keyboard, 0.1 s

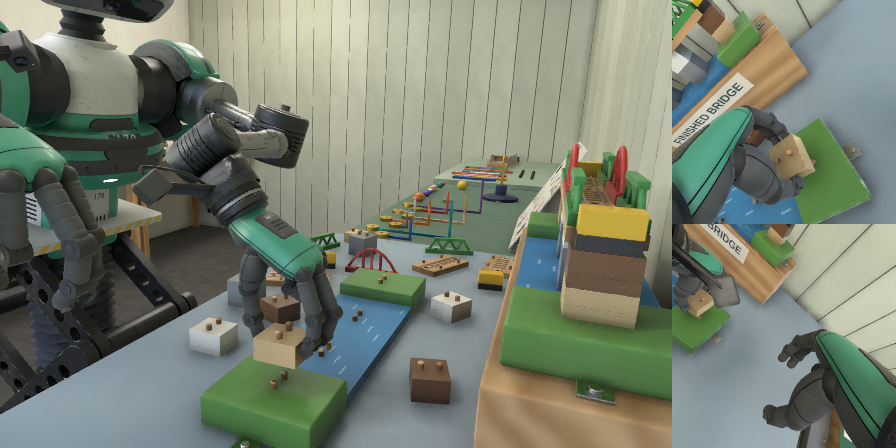R -217 129 339, 1 100 0, 95 -1 -31, 59, tips 15 10 124, 24 84 126, 6 83 125, -10 40 66, -21 39 60. L -49 241 484, 2 100 0, -92 2 40, 45, tips 16 -16 124, 23 -77 125, 6 -76 125, -10 -42 56, -22 -42 50. Base. Camera 331, 1 23 97, 100 -2 0

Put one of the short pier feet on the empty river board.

L> x15 B 0 -3 0.0
